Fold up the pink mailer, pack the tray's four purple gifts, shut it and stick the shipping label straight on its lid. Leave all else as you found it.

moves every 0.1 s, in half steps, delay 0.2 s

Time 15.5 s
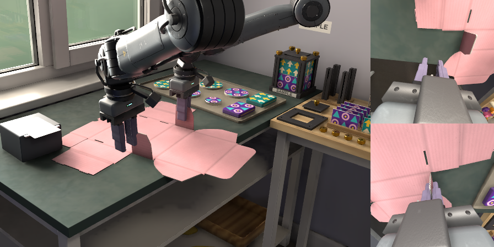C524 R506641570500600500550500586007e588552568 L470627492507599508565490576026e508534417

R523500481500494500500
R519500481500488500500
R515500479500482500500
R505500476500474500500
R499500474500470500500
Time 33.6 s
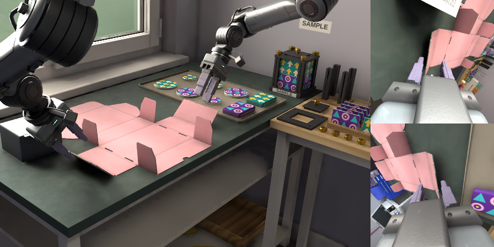C524 R519630589462581455552559562044e593548573 L440630496538581545552441561044e455540416

R485522484506500496500e504496510 L514522514496500504500
R485530482e500498514 L515530518
R487528484e496500512 L513528516
R490522488e496500510 L508520510
L504510504
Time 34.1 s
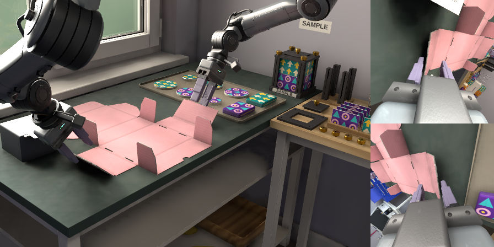C524 R516636585464583458554555564044e594548574 L443636500537583543554444563044e457543420

hold
L500500500
R500500500500500498491 L500500500498500500491
hold
hold
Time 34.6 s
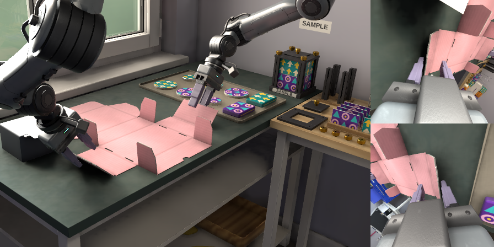C524 R515638584464583458554555563044e593548575 L444638501536583543554444563044e457544420

hold
L500500500500500500491
R500500500500500500491
L500500500502500500491
R500500500500500500491
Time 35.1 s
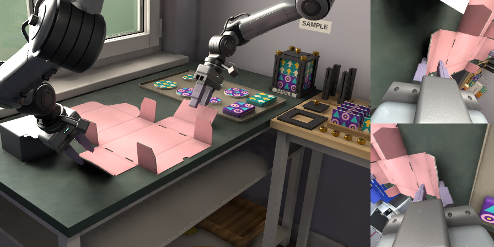C524 R515638584465583458554555563030e593548575 L444638501536583542554444563026e457544421

L502500500500500500492
R500500500500500500492 L500500500
L500500500500500500497
R500500500500500500495
L500500500500500500497
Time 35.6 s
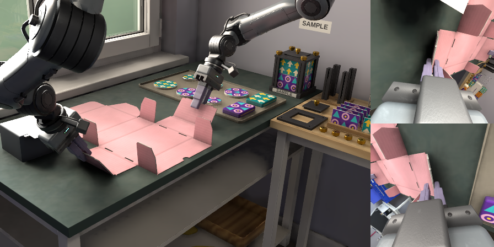C524 R515638584465583458554555563012e593548575 L444638501536583543554444563003e457543420

R500500500500500500497
hold
hold
hold
hold
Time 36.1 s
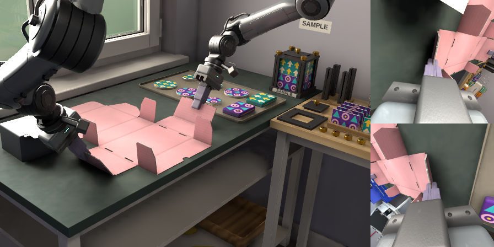C524 R515638584464583458554555563002e593548575 L444638501537583543554444563002e457543420

hold
R500502502
hold
R500500502
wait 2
R498490500502500498500 L500490500496500502500
R496478498506500496500 L500480502494500504500
R494468494508500496500 L504470506492500506500
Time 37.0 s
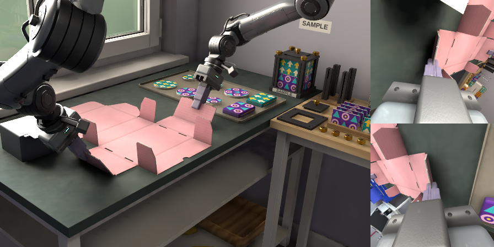C524 R514636584466584459555554564002e593548575 L444636501535584541554445564002e457543420

R492462490510500494500 L508462510492500508500
R485456482510500494500 L517454517492500508500
R477452475508500494500e508494504 L523452525492500506500
R469454463506500494500e503496518 L531452535492502506500
R465458461508500494500e495498526 L533458541490502506500
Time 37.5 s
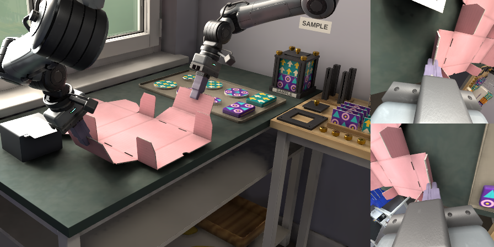C524 R512626581472590468558543569002e597546575 L446626504528590534558456569002e459541417

R465466459508500494500e485502527 L535466543490500506500
R465474461508500494500e474510515 L535474541492500506500
R473484469504500496500e478512509 L527484531494502504500
R483492479e490504512 L517494517
R504502502492500506500e515484524 L500504498508500492500
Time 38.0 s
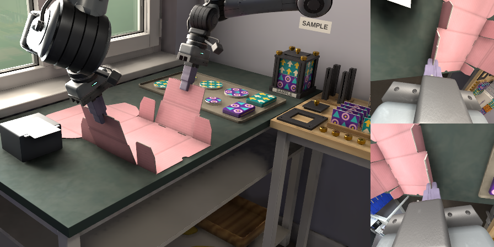C524 R503618572479595475561532572002e592547580 L454618514520595525561468572002e459546424

R519512521484500513500 L485512478516500485500
R531522535479500519500 L473522465521500481500
R533530539477500521500 L467530459523500479500
R531534535479500519500 L469534463521500481500
R523530525482500515530 L477530475518500485530
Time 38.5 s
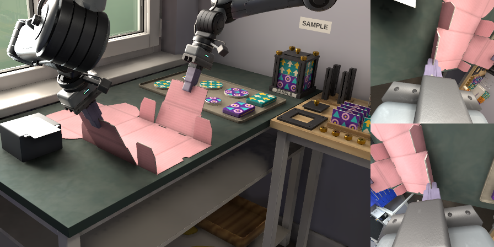C524 R509622578468587462556550566002e599542584 L449622507532587538556450566002e458542417

R512516514490502508500 L488516486510500492500
hold
R500500502500500500500 L498500500
hold
hold
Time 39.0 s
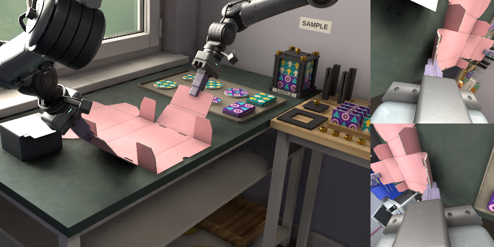C524 R512626582462581455552559562015e600541586 L446626504538581545552441561014e457541417

hold
hold
L500498498
R504492504 L496490494
R510480510 L490478488500502500540
R517464519 L483462481500506502540
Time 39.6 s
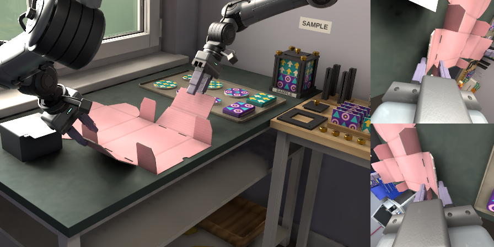C524 R512626582462581455552559562032e600540586 L446626504538581545552441562032e457540416

R523454521502494502491 L481452477502512506540
R522466503512474506500 L498466490505532516540
R519484479520456507500 L514486508505550526534e476500509
R515494470524448509500 L519496517507558528500e462500513
R515498468526446511500 L521498517507560528500e450492514
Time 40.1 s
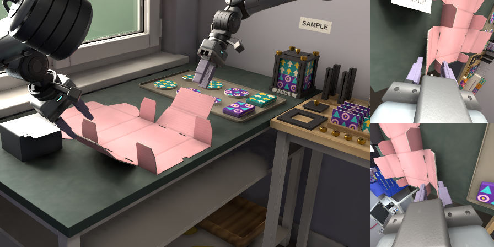C524 R518617583467583456538555575029e605534590 L444617500538584538572447545070e451536413

R513498466524446511492 L518498513507560530500
R513498466524444509500 L521496515507558528500
R513498468524444509493 L521496517507558528500
R513498468524446511500 L519498517507560530500
R513498466526446511497 L519498517507560528500
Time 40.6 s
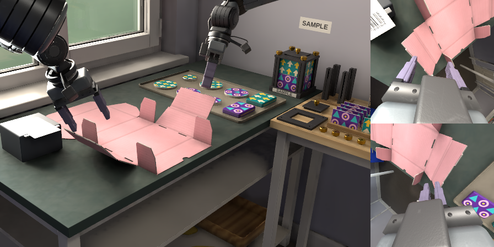C524 R521616575479590462492537593009e606532593 L449616505532591525594467498075e442536418

R513498468526446509500 L521496519507558528500
R511498468524446509500 L521498523505556530500
R511500466524446509500 L529504533503552528500
R511508458526450507500 L546518551497536522500
R510516446524458503500 L558528568491516516500
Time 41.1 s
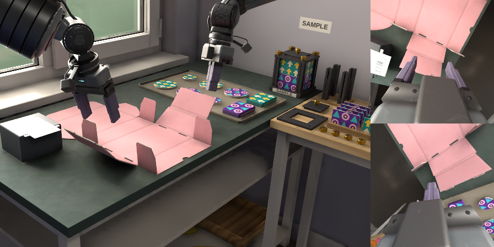C524 R525616566487596476443512581000e608531593 L455616510516597516583495445075e441541426

R510526436520476497500 L564530576488506512500
R506534432516492491500 L564530576488502512500e571556608
R506538430514500488500 L558540568488498510500e559538592
R506538432514500488500e443540518 L554550560488498508500e521518579
R504542446512500492500e438540516 L537562545492500506500
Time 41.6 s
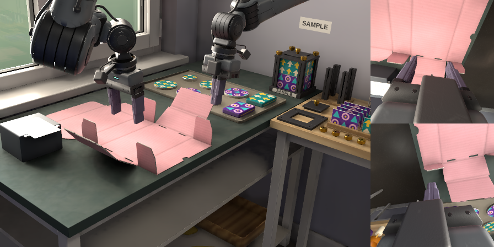C524 R527623549494599492424500565000e605536587 L471624530504600505576500435075e454556454

R503548466508500496500e454532501 L521580521496500502500
R503550484 L504584504
R500548492 L496572498
R500544498 L498552498502500500500
R500534500 L498532498
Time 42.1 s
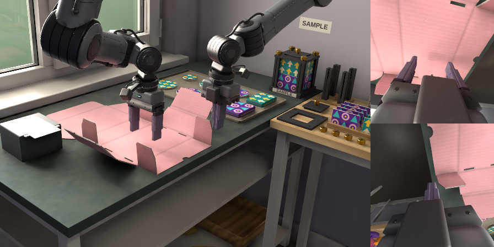C524 R528636539500600500423500564000e595544587 L478643538500600499576499435075e446555467

R500522500 L498518500
R502510502
hold
hold
hold
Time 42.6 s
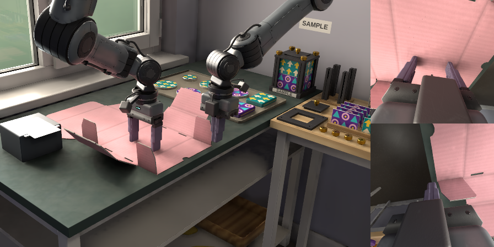C524 R528642538499600499424500564000e594545585 L478647537500600500576500435075e445555467

hold
R500496504
hold
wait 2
R494494508
R488488514
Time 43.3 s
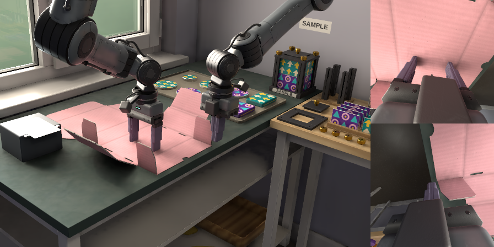C524 R528642539499600499424500565000e594545585 L478647537500600500576500435075e445555467

R489482516
R488476514
R485470519
R477468521
R469468525498500496500
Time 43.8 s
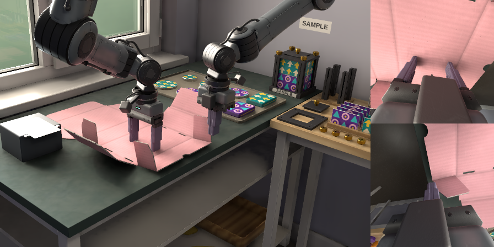C524 R525637542500600499423500564000e596544585 L478647537500600500576500435075e445555467

R463470529496500494500
R461478533494502494500
R459484535494502492500
R461492537494500492500
R463502537494500492500
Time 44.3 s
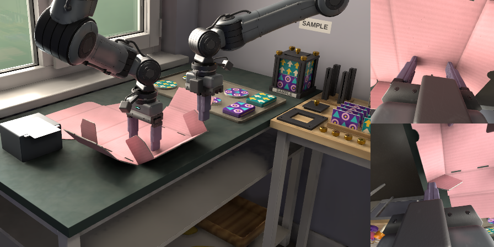C524 R517629548507600494424509564000e598547563 L477647538500600500576500436075e445555468

R467510535496500492500
R471514529496500494500
R477518523496500496500
R484518515
R494516508
